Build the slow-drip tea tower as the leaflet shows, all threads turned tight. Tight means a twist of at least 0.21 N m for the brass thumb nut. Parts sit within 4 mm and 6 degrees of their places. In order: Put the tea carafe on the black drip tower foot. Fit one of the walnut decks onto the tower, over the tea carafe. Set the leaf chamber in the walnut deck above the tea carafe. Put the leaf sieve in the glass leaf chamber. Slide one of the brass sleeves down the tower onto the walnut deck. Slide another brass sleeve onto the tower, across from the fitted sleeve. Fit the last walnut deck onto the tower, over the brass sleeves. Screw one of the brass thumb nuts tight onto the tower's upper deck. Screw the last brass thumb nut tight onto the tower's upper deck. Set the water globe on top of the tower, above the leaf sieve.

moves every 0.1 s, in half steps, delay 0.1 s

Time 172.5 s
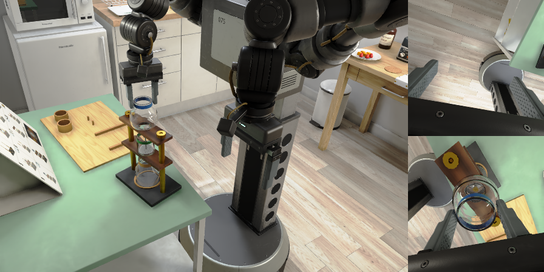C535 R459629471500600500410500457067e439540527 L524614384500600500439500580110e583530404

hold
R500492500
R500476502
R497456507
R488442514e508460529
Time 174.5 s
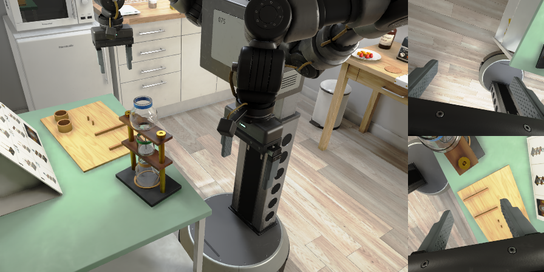C535 R436614497500600501410500457072e428530558 L524614384500600500439500580110e583530404

hold
hold
hold
hold
hold
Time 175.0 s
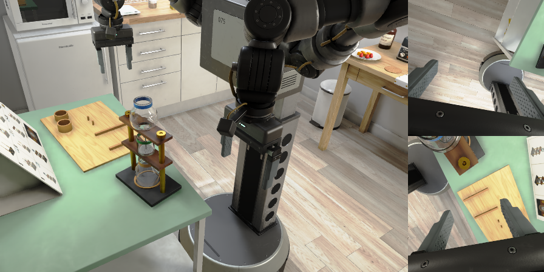C535 R436614497500600500410500457072e428530558 L524614384500600500439500580110e583530404

done
